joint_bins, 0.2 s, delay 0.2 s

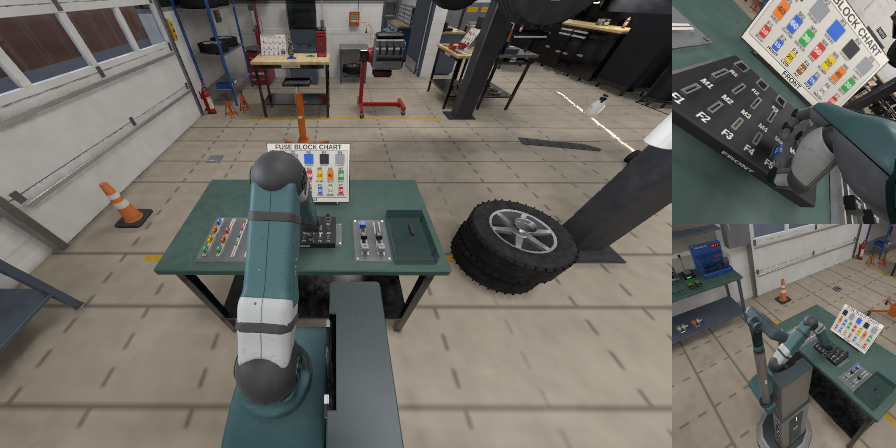R joints 93 42 113 -12 0, 45 -553 59, 0 0 -100, -5 -100 0, 9, tips 17 28 106, 24 65 108, 6 40 64. Torso joints 745. Base. Head -90 47. Camera -60 92 817, 0 -69 -73, -100 0 0

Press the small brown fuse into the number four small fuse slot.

127 126 131 127 128 28 128 128 128 128 128 128 128 129 130 128 128 128 128 128 128
